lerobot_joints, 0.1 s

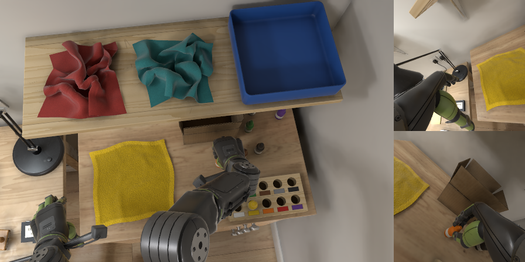R joints 125 12 134 101 -70 -38 -110, 456 -517 65, 0 0 -100, 95 -31 0, 9, tips 14 32 124, 24 55 126, 6 57 125, -10 40 61, -21 40 55. L joints 99 3 -88 92 -118 91 -91, 483 -94 178, 0 0 -100, -100 0 0, 96, tips 15 12 123, 21 -106 124, 4 -106 125, -13 -107 122, -28 -104 102. Torso joints 402. Base. Camera 283 -323 1044, 27 -17 -95, -50 -86 1
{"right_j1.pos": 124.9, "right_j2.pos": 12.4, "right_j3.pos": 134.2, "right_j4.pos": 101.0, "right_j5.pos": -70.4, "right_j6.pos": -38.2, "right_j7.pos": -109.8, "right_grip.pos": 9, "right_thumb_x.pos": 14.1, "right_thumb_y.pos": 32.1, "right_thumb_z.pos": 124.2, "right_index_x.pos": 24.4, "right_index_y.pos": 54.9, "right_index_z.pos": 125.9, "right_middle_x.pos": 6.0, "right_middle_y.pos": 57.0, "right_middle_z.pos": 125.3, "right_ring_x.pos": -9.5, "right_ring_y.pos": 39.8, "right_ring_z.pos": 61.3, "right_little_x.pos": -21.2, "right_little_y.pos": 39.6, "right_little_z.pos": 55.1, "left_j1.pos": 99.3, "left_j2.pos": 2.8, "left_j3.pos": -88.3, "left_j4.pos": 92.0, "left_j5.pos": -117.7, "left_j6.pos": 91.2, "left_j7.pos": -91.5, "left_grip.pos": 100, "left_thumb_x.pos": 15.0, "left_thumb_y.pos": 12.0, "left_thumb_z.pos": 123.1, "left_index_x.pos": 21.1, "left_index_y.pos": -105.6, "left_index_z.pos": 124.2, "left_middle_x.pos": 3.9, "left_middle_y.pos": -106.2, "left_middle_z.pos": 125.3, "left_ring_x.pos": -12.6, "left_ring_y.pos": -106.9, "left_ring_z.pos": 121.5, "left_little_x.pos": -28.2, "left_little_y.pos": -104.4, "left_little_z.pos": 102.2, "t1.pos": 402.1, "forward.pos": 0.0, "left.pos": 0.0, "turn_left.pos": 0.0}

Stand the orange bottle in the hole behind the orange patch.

{"right_j1.pos": 124.9, "right_j2.pos": 12.3, "right_j3.pos": 134.2, "right_j4.pos": 101.1, "right_j5.pos": -70.3, "right_j6.pos": -38.2, "right_j7.pos": -109.9, "right_grip.pos": 0, "right_thumb_x.pos": 15.6, "right_thumb_y.pos": 43.2, "right_thumb_z.pos": 121.0, "right_index_x.pos": 22.7, "right_index_y.pos": 48.6, "right_index_z.pos": 123.2, "right_middle_x.pos": 6.0, "right_middle_y.pos": 52.1, "right_middle_z.pos": 123.3, "right_ring_x.pos": -9.5, "right_ring_y.pos": 39.9, "right_ring_z.pos": 58.8, "right_little_x.pos": -20.6, "right_little_y.pos": 40.1, "right_little_z.pos": 53.8, "left_j1.pos": 99.3, "left_j2.pos": 2.8, "left_j3.pos": -88.3, "left_j4.pos": 91.9, "left_j5.pos": -117.7, "left_j6.pos": 91.1, "left_j7.pos": -91.5, "left_grip.pos": 100, "left_thumb_x.pos": 15.0, "left_thumb_y.pos": 12.0, "left_thumb_z.pos": 123.1, "left_index_x.pos": 21.1, "left_index_y.pos": -105.6, "left_index_z.pos": 124.2, "left_middle_x.pos": 3.9, "left_middle_y.pos": -106.2, "left_middle_z.pos": 125.3, "left_ring_x.pos": -12.6, "left_ring_y.pos": -106.9, "left_ring_z.pos": 121.5, "left_little_x.pos": -28.2, "left_little_y.pos": -104.4, "left_little_z.pos": 102.2, "t1.pos": 402.0, "forward.pos": 0.0, "left.pos": 0.0, "turn_left.pos": 0.0}
